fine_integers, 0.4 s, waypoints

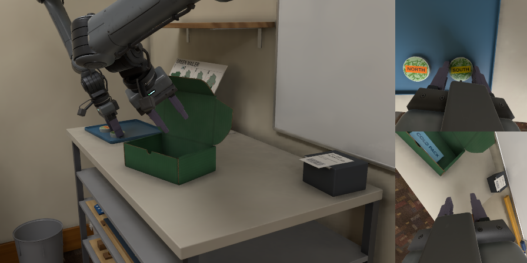R 175 -226 207, 64 11 -76, 73 -39 56, 44. L 342 409 23, 37 -6 -93, -18 -98 -1, 56. Base. Camera -342 -995 422, 59 77 -25, 79 -61 -1
17460,-22581,20750,22310,15305,8967,4355,34172,40853,2309,30453,-2774,5863,5578,0,0,0

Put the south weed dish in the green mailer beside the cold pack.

17498,-22627,20765,22308,15304,8967,4355,31551,39083,8309,30445,-2840,5893,5365,-8,39,0
